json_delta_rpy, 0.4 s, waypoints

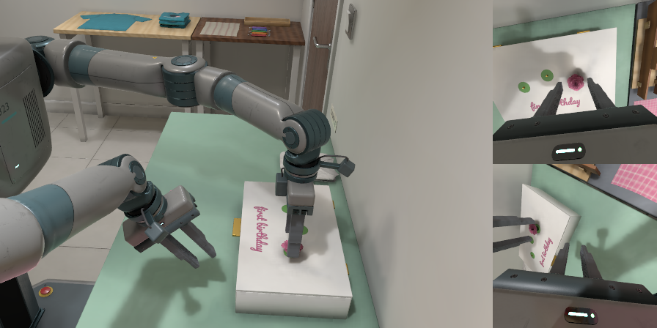R 546 -202 110, 47 25 -85, -81 -27 -53, 29. L 730 -136 107, 0 0 -100, 1 -100 0, 63. Base. Camera 639 -818 723, -2 84 -54, 100 4 4

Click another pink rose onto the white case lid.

{"right": {"position": {"x": 0.0, "y": 0.4, "z": 0.0}, "rotation": {"roll": -0.1, "pitch": 0.0, "yaw": 0.0}}, "left": {"position": {"x": -68.6, "y": 77.8, "z": 23.4}, "rotation": {"roll": -0.4, "pitch": 0.2, "yaw": -0.4}}, "base": {"forward": -0.1, "left": -0.1, "turn_left": 0.0}}
